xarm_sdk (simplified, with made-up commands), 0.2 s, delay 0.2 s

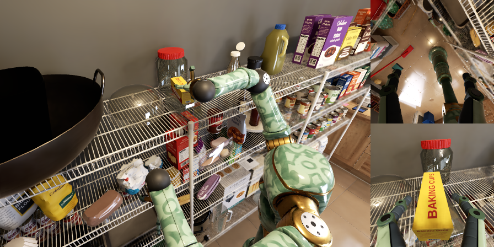R 406 -175 1845, 53 -81 -26, -84 -55 0, 57, tips 0 -35 97, 0 33 97. L 399 169 1545, 0 0 -100, 0 -100 0, 83, tips 0 50 96, 0 -49 97. Camera 244 457 2122, 21 -79 -57, -97 -24 -2
right.set_servo_cartesian([406.1, -174.8, 1844.5, 179.0, -74.9, -56.0])
right.set_gripper_position(580)
right.move_thumb(0.0, -35.0, 96.7)
right.move_index(0.0, 32.6, 97.3)
left.set_servo_cartesian([398.8, 168.7, 1545.0, -180.0, 0.1, 0.0])
left.set_gripper_position(850)
left.move_thumb(0.0, 49.7, 96.4)
left.move_index(0.0, -49.4, 96.7)

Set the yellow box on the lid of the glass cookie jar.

right.set_servo_cartesian([407.1, -174.8, 1842.9, 179.0, -75.0, -56.0])
right.set_gripper_position(650)
right.move_thumb(0.0, -37.2, 96.7)
right.move_index(0.0, 37.6, 96.3)
left.set_servo_cartesian([398.9, 168.7, 1545.0, -180.0, 0.0, 0.0])
